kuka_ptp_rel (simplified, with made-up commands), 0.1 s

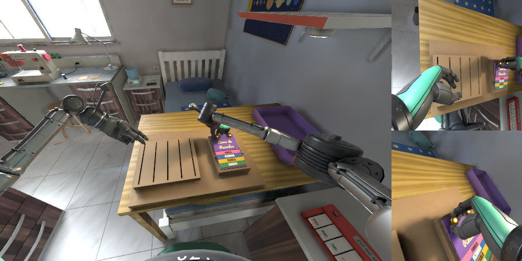R joints 66 23 -77 81 30 -97 103, 564 -123 84, 0 0 -100, 66 -75 0, 16, tips 14 29 124, 24 61 126, 6 60 125, -11 43 56, -22 42 51. L joints 31 50 -20 99 88 -87 67, 451 194 188, -38 -81 -45, -67 -9 73, 21, tips 11 -37 124, 21 -80 125, 4 -67 125, -10 -40 66, -22 -39 59. Torso joints 335. Base. Head -2 41. Camera 104 -2 557, 73 -2 -69, -3 -100 0

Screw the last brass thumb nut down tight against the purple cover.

R: PTP_REL {A1 0.01, A2 0.13, A3 -0.02, A4 0.25, A5 -0.08, A6 0.10, A7 -0.05}
R: GRIP(1.4)
R: SET_thumb({thumb_x -0.2, thumb_y -2.6, thumb_z 1.0})
R: SET_index({index_x -0.2, index_y 1.5, index_z 0.5})
